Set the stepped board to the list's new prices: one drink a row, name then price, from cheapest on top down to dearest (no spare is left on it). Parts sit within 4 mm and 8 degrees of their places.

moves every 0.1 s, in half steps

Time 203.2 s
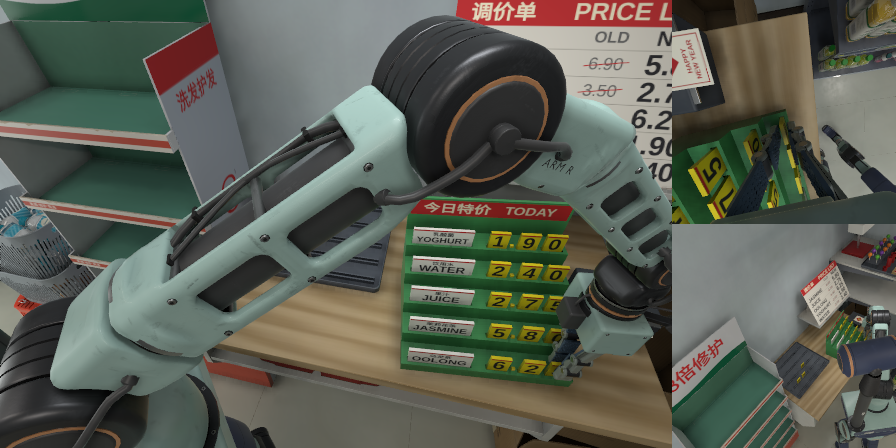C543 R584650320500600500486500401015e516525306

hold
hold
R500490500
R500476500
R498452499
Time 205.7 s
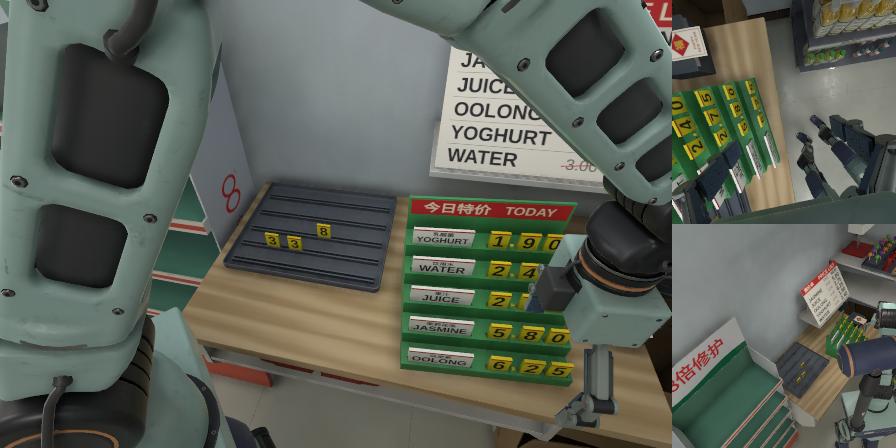C543 R560614305500600500486500401138e488494295

done
